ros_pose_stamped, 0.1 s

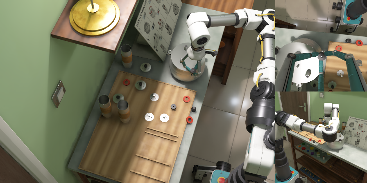R 375 -382 134, 0 0 -100, 44 90 0, 21, tips 0 -16 198, 15 9 199, -15 8 199. Base. Camera 287 607 1747, 17 -44 -88, -96 -29 -4
pose: {position: {x: 0.3750, y: -0.3822, z: 0.1338}, orientation: {x: 0.227, y: 0.974, z: 0.001, w: 0.001}}
gripper: {position: 0.0213}
thumb: {thumb_x: 0.0000, thumb_y: -0.0157, thumb_z: 0.1983}
index: {index_x: 0.0154, index_y: 0.0092, index_z: 0.1991}
middle: {middle_x: -0.0153, middle_y: 0.0085, middle_z: 0.1987}
base: {forward: 0.0000, left: 0.0000, turn_left: 0.000}

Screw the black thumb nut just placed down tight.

pose: {position: {x: 0.3733, y: -0.3817, z: 0.1343}, orientation: {x: 0.357, y: 0.934, z: 0.001, w: 0.000}}
gripper: {position: 0.0197}
thumb: {thumb_x: 0.0000, thumb_y: -0.0167, thumb_z: 0.1983}
index: {index_x: 0.0165, index_y: 0.0092, index_z: 0.1991}
middle: {middle_x: -0.0163, middle_y: 0.0085, middle_z: 0.1987}
base: {forward: 0.0000, left: 0.0002, turn_left: 0.000}
